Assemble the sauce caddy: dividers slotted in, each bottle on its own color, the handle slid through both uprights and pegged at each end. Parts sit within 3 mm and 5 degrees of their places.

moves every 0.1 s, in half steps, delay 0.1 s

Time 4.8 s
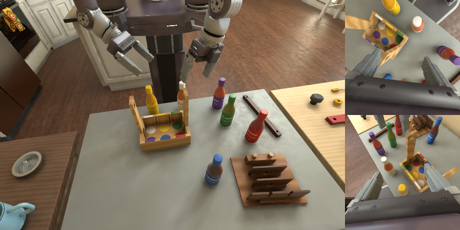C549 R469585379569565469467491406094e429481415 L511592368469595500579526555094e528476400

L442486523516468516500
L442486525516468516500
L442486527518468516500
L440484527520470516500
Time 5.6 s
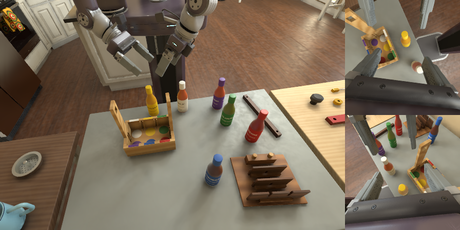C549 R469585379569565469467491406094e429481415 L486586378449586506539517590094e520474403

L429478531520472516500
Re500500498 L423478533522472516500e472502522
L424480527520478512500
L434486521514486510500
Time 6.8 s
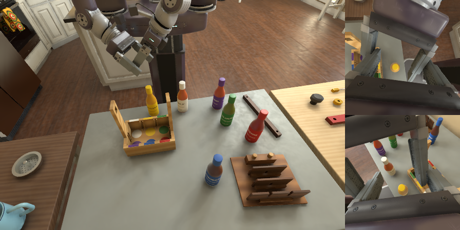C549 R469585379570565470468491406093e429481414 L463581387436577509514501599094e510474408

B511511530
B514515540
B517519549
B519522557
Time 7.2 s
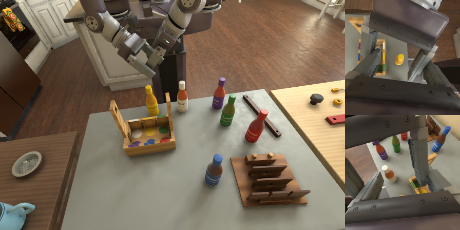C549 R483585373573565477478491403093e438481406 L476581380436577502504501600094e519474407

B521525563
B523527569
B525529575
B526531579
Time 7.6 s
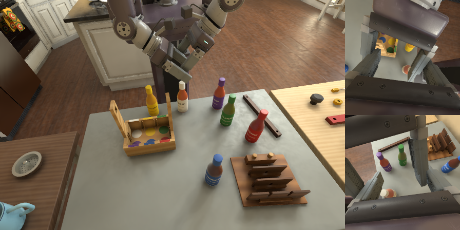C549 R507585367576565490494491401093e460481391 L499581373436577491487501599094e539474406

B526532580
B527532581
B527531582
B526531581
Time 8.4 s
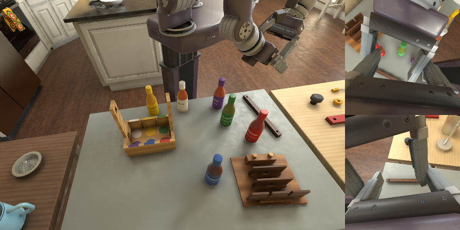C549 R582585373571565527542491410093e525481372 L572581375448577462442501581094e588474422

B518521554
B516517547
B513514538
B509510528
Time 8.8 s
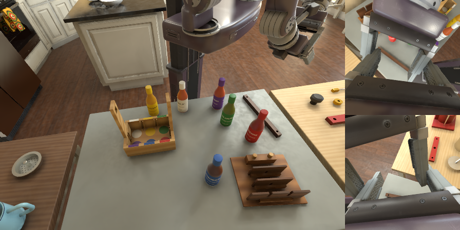C549 R604585383566565538556491417093e549481372 L593581383454576454430501571094e603474432

B506507517
B503503508
hold
hold
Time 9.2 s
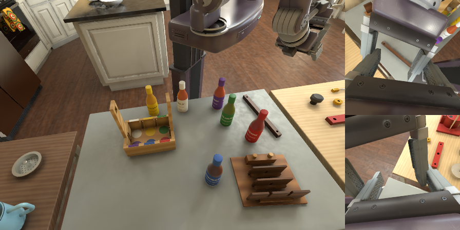C549 R610585386564565541559491420093e557481374 L599581386457576452427501568094e608474437

hold
hold
hold
hold
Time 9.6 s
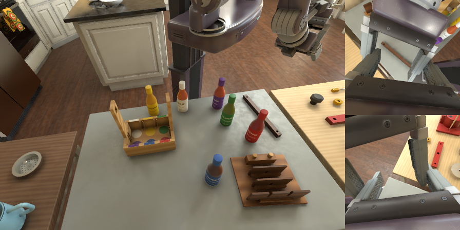C549 R609585386564565541559491420093e557481373 L599581385457577453427501568094e608474436

hold
hold
R488504480498504502500
R477510452496508506460
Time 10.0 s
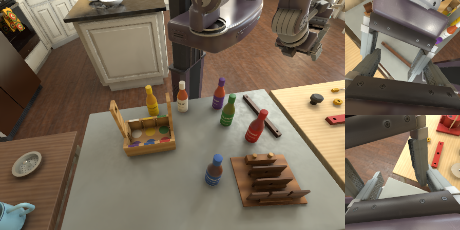C549 R609585386564565541559491420093e557481373 L599581385457577452427501568094e608474436

R471514422492512508460
R466518405492514512460
R462520395492518514472
R460522395492518516500
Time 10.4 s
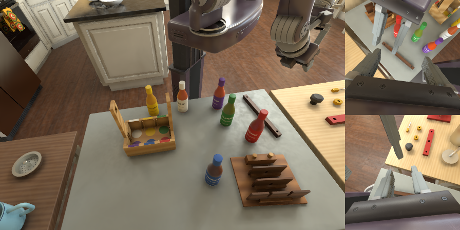C549 R602589368563571533553492415027e554481366 L599581385457577452426501567094e608474436

R460524395490520518500
R460526395490520520500
R460526393492520520500
R458526393492522520500
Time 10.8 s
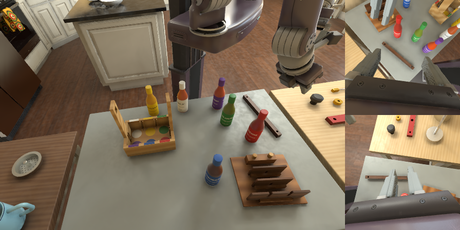C549 R594594346557580520542494409026e550483357 L599581385457577452426501567094e608474436

R458528393492522522500
R458530395494522522500
R458532397494522522500
R458536397494522522500
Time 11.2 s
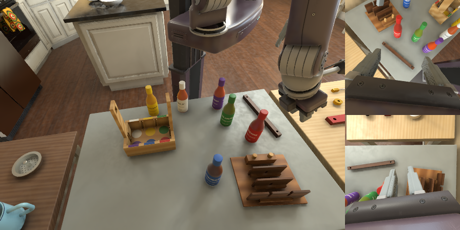C549 R585600323546588510528496404026e547486347 L599581385457577452426501567094e608474436

R460538397496520522500
R460540399496520520500
R460546403496520520500
R462554407496518518500
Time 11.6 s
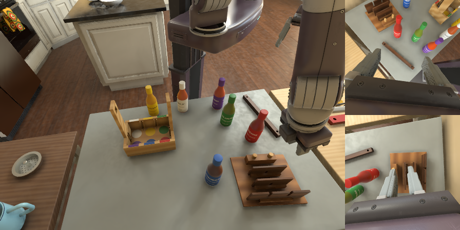C549 R577609302534594503514498401026e547494336 L599581385457577452426501567094e608474436

R467564419498516518500
R473570432498516516500
R483566458498512510500
R492556482498506506500
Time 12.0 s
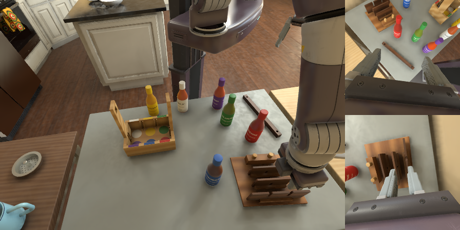C549 R570623285523597500503500400026e546509326 L599581384457577452426501567094e608474436

R496532496
hold
hold
hold
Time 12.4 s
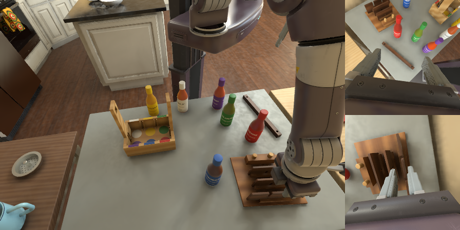C549 R570629284521598500502499400026e547516324 L599581385457577452426501567094e608474436

hold
hold
R500496504
hold
hold
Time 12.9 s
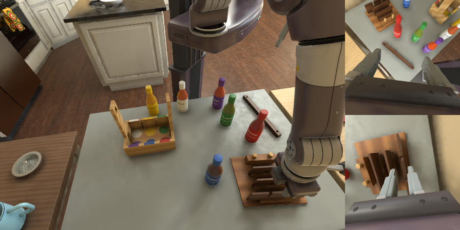C549 R570629284521598499502499400026e547516324 L599581384457577452426501567094e608474436

hold
R502510502
R504526500
R504542500500498500500
R502548500
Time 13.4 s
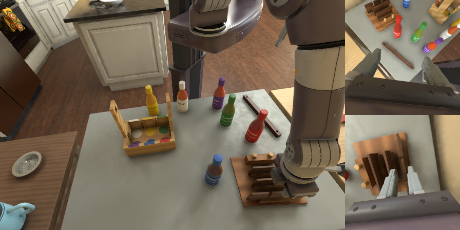C549 R570632284521598500502499400026e547519323 L599581385457577452426501567094e608474436

R500542500
R500530502
R500516502
hold
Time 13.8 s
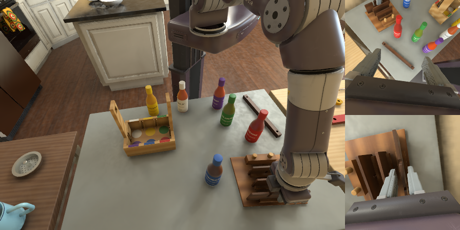C549 R570641284521598500503499400026e548527322 L599581384457577452426501567094e608474436

hold
R500496504500500500474
hold
hold
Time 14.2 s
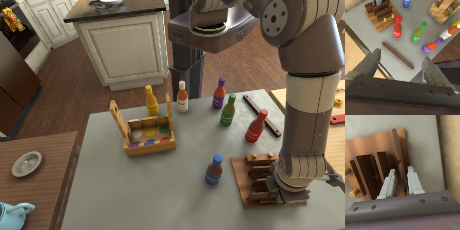C549 R570642284521598500503499400019e548528322 L599581385457577452426501567094e608474436

hold
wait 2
R498478504
R496456504
R484438500500502500500
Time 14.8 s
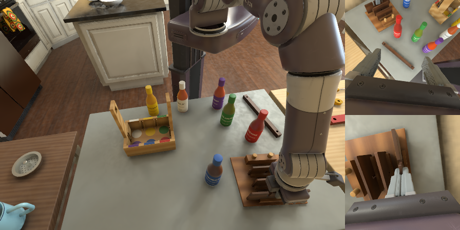C549 R570640284521598500503499400005e548527322 L599581384457577452426501567094e608474436

R466432495500504500500
R436434489500506500500
R412442483500506500500
R398450482500508500500
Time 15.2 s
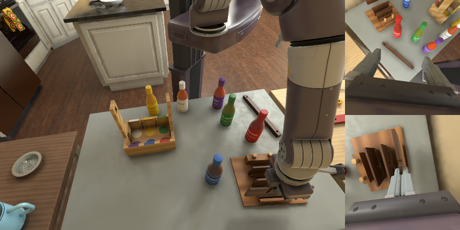C549 R565629283521598499501499400005e542514323 L599581385457577452426501567094e608474436

R394458484502510500500
R392464488502510500500
R388466492500510502500
R388470500500510502500
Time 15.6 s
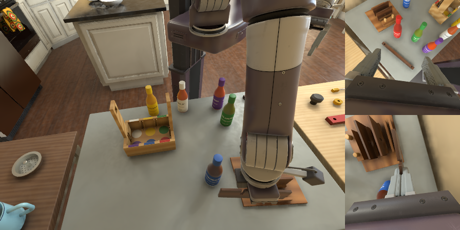C549 R541618278522597498493499400005e528508323 L599581384457577452426501567094e608474436

R386472506500512502500
R386474516500512502500
R388478526500510502500
R393480538500510500500
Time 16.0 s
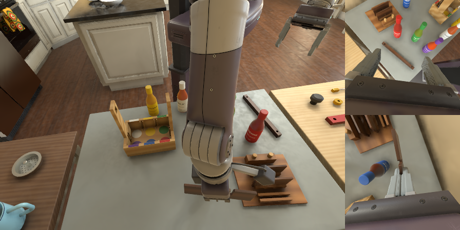C549 R517613279521598496485499401005e513503326 L599581385457577452426501567094e608474436

R395482550500510500500
R401486564500508502500
R409490576502508502500
R417492583502506502500
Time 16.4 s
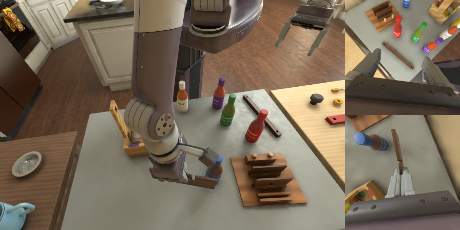C549 R495609289521598494478498402005e500499333 L599581385457577452426501567094e608474436

R426496591500504500500
R436498599500502500500
R444502603
R450508607
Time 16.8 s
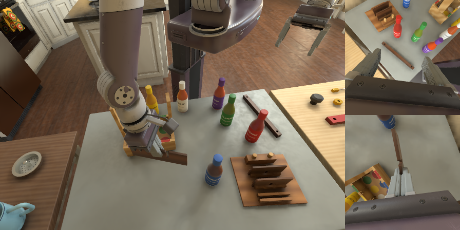C549 R479608307521598493475498403005e489494343 L599581385457577452426501567094e608474436

R456512609
R462518609502500502500
R468526611
R474536598
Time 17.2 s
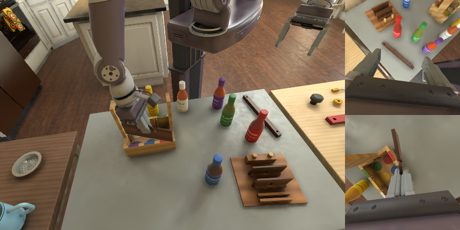C549 R470611329520598493475498403005e480492354 L599581385457577452426501567094e608474436

R479546582
R487554552
R494550524
R500530508
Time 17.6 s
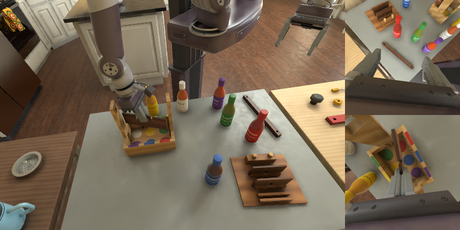C549 R465619345520598493475499403005e471498361 L599581385457577452426501567094e608474436

R502510502
hold
hold
R500498502500492500500
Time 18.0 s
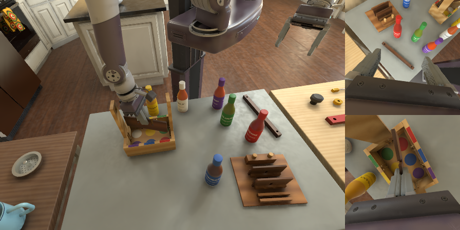C549 R465625347520598494475499403005e470502361 L599581385457577452426501567094e608474436

R500500502500484500500
R502500502500480500500
R504500502500478500500
R504502502500478500500
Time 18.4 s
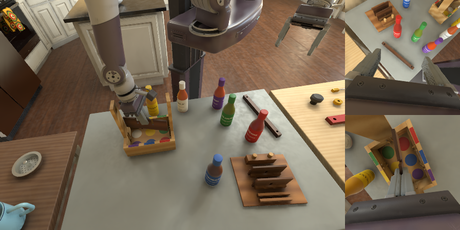C549 R465625347520598496484499401005e470502360 L599581385457577452426501567094e608474436

R504502500500476500500
R504502500500476500500
R502502500500478500500
R502504502500482502500
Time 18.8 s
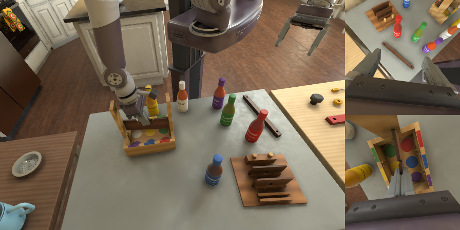C549 R465626347521598500501499400005e470503358 L599581385457577452426501567094e608474436

R502504502500484502500
hold
hold
hold
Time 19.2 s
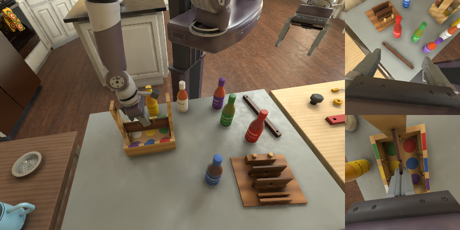C549 R466627347520598502512500401005e471504357 L599581385457577452426501567094e608474436

R502502502500498500500
R502506500500496500500
R500512500
R500514502
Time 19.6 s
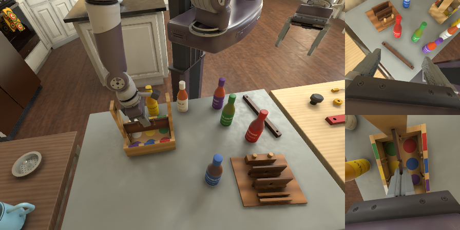C549 R466628347520598503514500401005e471505357 L599581385457577452426501567094e608474436

R500510502
hold
hold
hold
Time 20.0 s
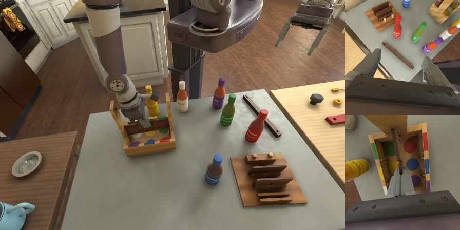C549 R466629347521598503514500401005e470506357 L599581385457577452426501567094e608474436

R502490502498500504500
R502478502498502506500
R502480502
hold
hold
